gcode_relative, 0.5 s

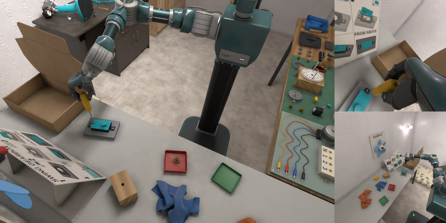R 541 -513 998, 1 4 -100, 28 -96 -3, 22, tips 15 27 124, 24 63 125, 7 64 126, -10 43 56, -22 42 51. Base. Camera 1000 -4 1645, -62 -20 -76, -36 93 5

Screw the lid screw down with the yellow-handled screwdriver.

G91 G1 X6.0 Y1.3 Z-1.2 A-0.2 B-0.4 C50.6 S6.9
